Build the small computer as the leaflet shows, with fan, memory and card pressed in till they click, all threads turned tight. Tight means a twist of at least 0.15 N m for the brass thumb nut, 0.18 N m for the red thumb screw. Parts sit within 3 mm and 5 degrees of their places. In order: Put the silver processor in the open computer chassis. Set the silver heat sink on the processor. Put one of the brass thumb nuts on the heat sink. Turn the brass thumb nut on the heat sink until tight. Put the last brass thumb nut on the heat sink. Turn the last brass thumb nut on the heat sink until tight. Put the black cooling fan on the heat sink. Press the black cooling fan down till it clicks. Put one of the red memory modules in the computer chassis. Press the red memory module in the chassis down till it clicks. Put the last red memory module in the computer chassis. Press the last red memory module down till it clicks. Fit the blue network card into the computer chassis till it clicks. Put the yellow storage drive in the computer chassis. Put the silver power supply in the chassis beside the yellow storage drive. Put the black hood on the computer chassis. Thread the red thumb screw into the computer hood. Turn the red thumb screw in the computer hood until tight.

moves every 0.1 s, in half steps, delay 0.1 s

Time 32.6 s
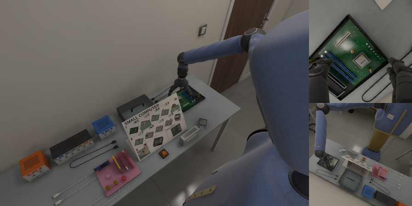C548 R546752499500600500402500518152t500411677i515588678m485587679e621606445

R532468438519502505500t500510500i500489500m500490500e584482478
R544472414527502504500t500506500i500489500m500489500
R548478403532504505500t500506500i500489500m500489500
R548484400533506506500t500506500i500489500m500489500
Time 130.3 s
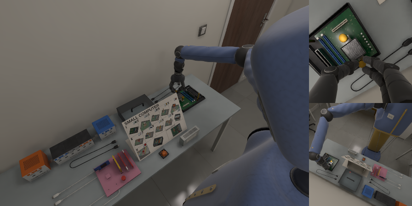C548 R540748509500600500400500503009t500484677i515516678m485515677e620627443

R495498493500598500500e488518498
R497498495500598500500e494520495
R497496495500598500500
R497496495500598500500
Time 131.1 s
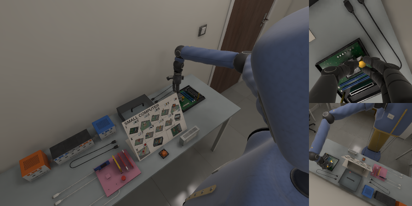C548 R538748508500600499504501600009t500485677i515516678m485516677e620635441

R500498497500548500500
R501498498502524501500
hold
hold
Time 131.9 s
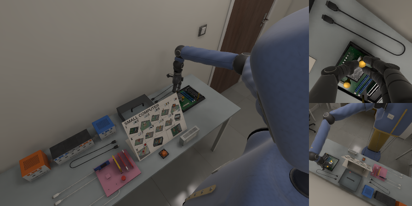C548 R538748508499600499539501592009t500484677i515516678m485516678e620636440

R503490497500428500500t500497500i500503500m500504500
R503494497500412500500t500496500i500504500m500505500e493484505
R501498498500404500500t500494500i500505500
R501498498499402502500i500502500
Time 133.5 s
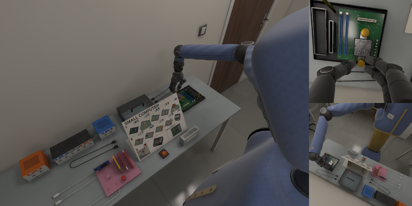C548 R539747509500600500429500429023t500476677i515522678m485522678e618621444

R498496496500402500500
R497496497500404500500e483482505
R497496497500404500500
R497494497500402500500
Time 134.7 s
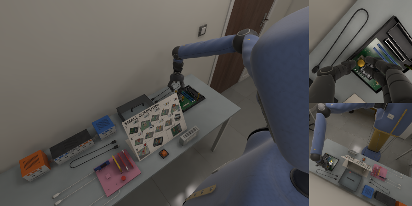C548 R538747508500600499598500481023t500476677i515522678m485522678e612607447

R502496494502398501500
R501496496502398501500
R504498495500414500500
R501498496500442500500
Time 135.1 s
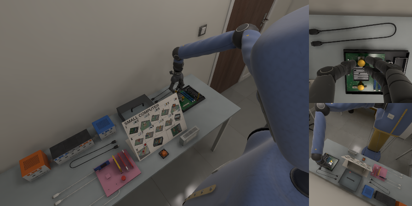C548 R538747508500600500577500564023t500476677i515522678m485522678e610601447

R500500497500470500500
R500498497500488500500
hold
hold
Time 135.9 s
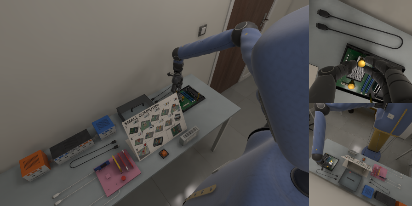C548 R538747508500600500557500582017t500480677i515520678m485519678e608599448

R500498497500536500500t500505500i500495500m500499500
R500496497500564500500t500502499i500499499m500498499
R498496499502590501500t500504498i500497499m500496498e503528500
R500498500502600501500t500507497i500495498m500493498
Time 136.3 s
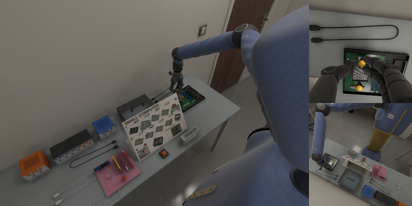C548 R538747508500600500578500562011t500483677i515517679m485517679e609602447

R500496500500602500500t500507497m500494498
R501496498500604500500t500508497i500494498m500494498
R501496498501604498500
R501496498501602498500
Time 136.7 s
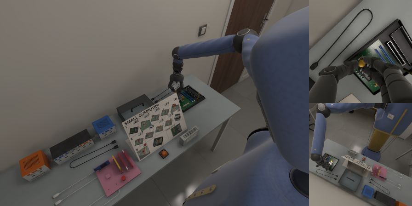C548 R538747509500600500598500480009t500484677i515516678m485514678e612608447

R501496498502602501500e497528500
R503496497502602501500
R503496497500598500500
R504496495500598500500
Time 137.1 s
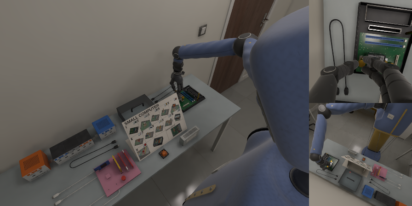C548 R538747509500600500556500417009t500483677i515515678m485514678e614613446

R504496495501598498500
R502496494501598498500
R502498494500598500500e494522498
R502496494502598501500
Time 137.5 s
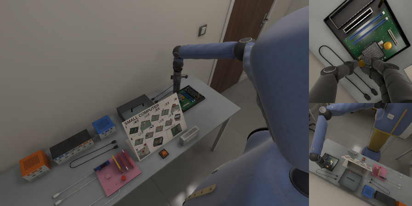C548 R538747509501600500495500400009t500483677i515515678m485514677e616618445

R503496493500598500500
R503498493500596500500
R501498493500596500500
R501496493500598500500e497522495
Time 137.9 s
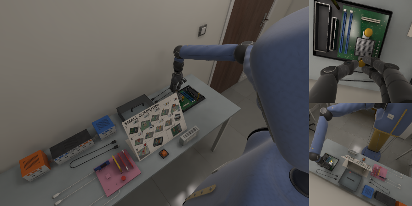C548 R539747509500600500422500437008t500483677i515515678m485514677e618622444

R499498492500598500500
R499496492500598500500
R499496492500598500500
R498498490502598501500e493518499
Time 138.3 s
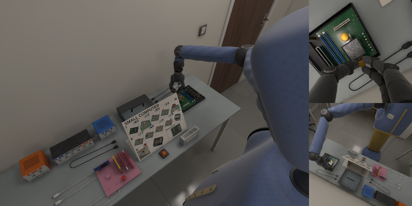C548 R539747509500600500400500507008t500484677i515515678m485514678e619627443

R496498492503596500500
R496496492500596500500
R495496493500598500500
R497498495500598500500
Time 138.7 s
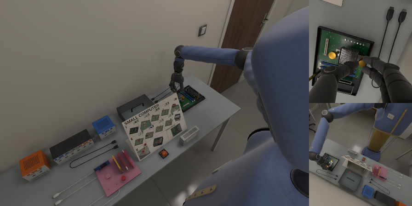C548 R539747508500600500431500572008t500485676i515515678m485515678e620630442

R497498495502596501500
R495498496502598501500e493518497
R495496496500598500500
R495496496500596500500
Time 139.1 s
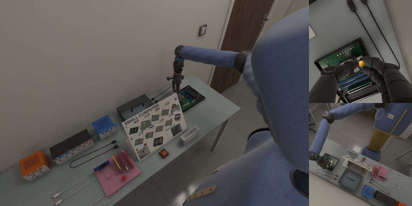C548 R539747508500600500498500600008t500484676i515515678m485515678e620634441

R497498497503574500500
R498496496503548500500
R500496497500524500500
R500498497500508500500
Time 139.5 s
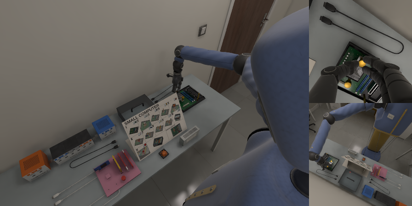C548 R538747508500600500545499589008t500485676i515516678m485515678e620637440

hold
hold
R500494497500496500500t500504498i500497499m500497499
R500492497500488500500t500501500i500499500m500499500
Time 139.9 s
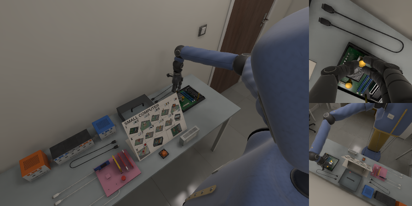C548 R538747508500600500546499589008t500485676i515516678m485515678e619637440

R501494496500472500500t500499500i500501500m500501500
R501494496500452500500t500497500i500503500m500503500e493490505
R503494497500428500500t500496500i500504500m500504500
R503494497500410500500t500494500i500505500m500506500
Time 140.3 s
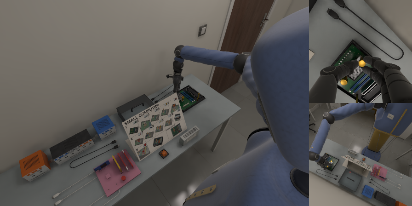C548 R538747508500600500527500596011t500483677i515518678m485516678e620636440

R501496498498404499500t500495500i500503500m500505500
R501498498498404499500m500503500
R501496498500402500500e492482507
R501494498500402500500
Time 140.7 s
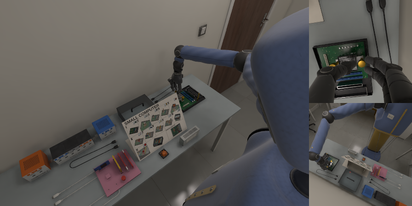C548 R539747508501600500450500586022t500477677i515522678m485522678e620633441

R501494498498402499500
R501496498498402499500
R501496498500402500500
R500496500500402500500e487484507
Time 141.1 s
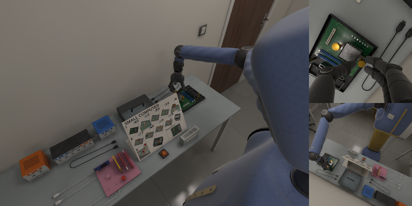C548 R539747508501600500407501538022t500477677i515522678m485522678e619629442

R500496500498402499500
R498496499498402499500
R498496499500402500500
R498496499500402500500e489484504
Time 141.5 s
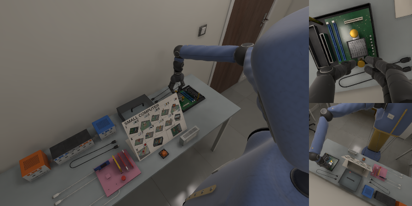C548 R539747509501600500406501465023t500477677i515522678m485522678e618625443

R498494499500404500500
R497496497500404500500
R498496499498402499500
R497496497498402499500e481482505
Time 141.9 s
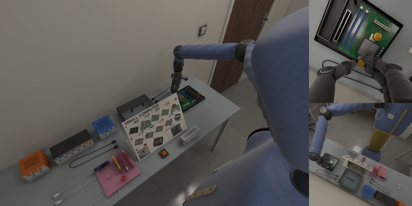C548 R539747509500600500463500407023t500477677i515522678m485522678e618620444

R497494497500402500500
R498496496500402500500
R500496497500402500500
R500496497500404500500e483482505
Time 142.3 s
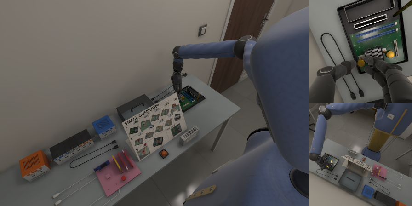C548 R538747509500600500536500407023t500477677i515522678m485522678e615616445

R498496496500402500500
R498496496498398499500
R498496493498396499500
R498494496500398500500
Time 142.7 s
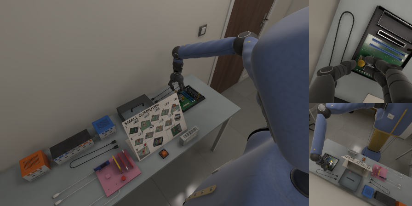C548 R538747509501600500591499458023t500477677i515522678m485522678e613611446

R499496494500398500500e482478503
R499496494500398500500
R499494494500398500500
R502494494500398500500
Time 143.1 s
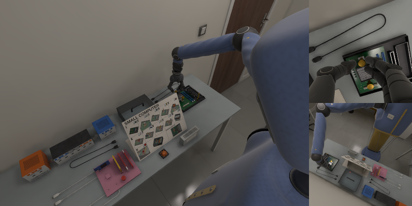C548 R538747508500600500594500533023t500477677i515522678m485522678e611605447

R501498496500414500500
R501500496498442499500e475492503
R500500497500470500500
R500498497500488500500
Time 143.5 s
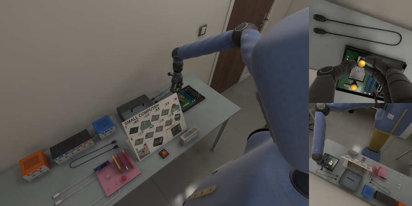C548 R538747508500600500562500578023t500477677i515522678m485522678e608600447

hold
hold
Rt500501500i500499500m500499500
R500496497500504500500t500505500i500494500m500495500
R500498497500510500500
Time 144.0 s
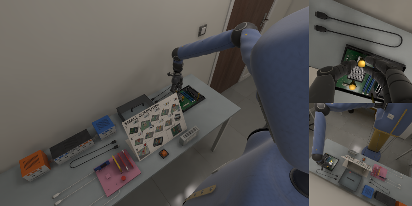C548 R538747508500600500560500580022t500477677i515522678m485522678e608600448

R500498497502522501500t500505500i500494500m500495500
R500496497502536501500t500505500i500495500m500495500
R500496497500564500500t500502500i500499500m500498500
R498496499500588500500t500502499i500497499m500498499
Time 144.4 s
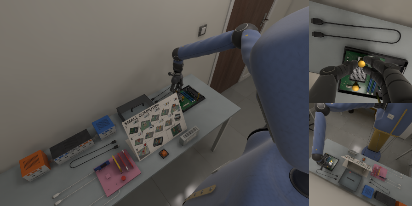C548 R538747508500600500573500569012t500482677i515516679m485517678e609602447

R498496499500598500500t500505498i500495498m500496498
R501496498500602500500t500507497i500494497m500494497e503532497
R501496498500602500500t500506497
R501496498502602501500t500508497i500493497m500495498
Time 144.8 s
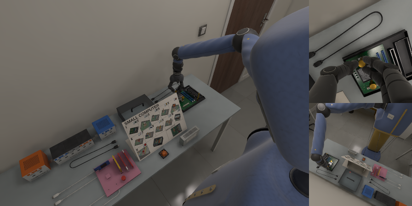C548 R538747509500600500600500504009t500483676i515515678m485515678e612607447

R503496497503602500500m500495499
R503496497500602500500i500494498e497526497
R503496497500602500500m500496499
R501496496500602500500
